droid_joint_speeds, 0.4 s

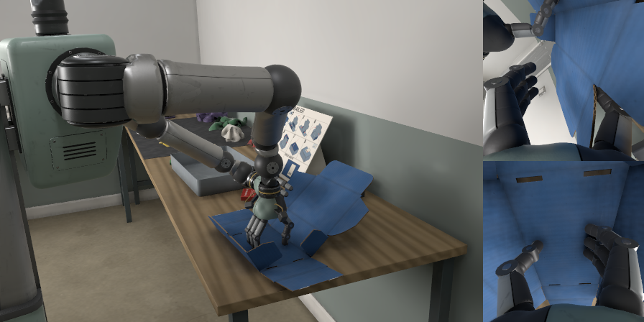R joints 87 4 -123 75 -57 5 -10, 536 -18 840, 0 0 -100, -99 10 0, 67, tips 0 -43 145, 23 41 146, 0 41 146, -23 41 146. L joints 56 26 -93 40 -1 62 12, 671 72 907, 16 -97 -18, 65 23 -72, 86, tips 0 52 145, 23 -50 147, 0 -51 147, -23 -51 147. Torso joints 823. Base. Camera -84 -971 1425, 47 83 -29, 86 -50 -5

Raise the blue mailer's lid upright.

[-0.07, -0.04, -0.03, -0.12, 0.04, 0.02, -0.06, 0.47, 0.000, 0.005, 0.000, 0.000, 0.000, 0.000, 0.000, 0.000, 0.000, 0.000, 0.000, 0.000, 0.00, -0.04, 0.00, -0.08, 0.00, 0.04, 0.01, 0.32, 0.000, 0.000, 0.000, 0.000, 0.000, 0.000, 0.000, 0.000, 0.000, 0.000, 0.000, 0.000, -0.002, 0.000, 0.000, 0.000]
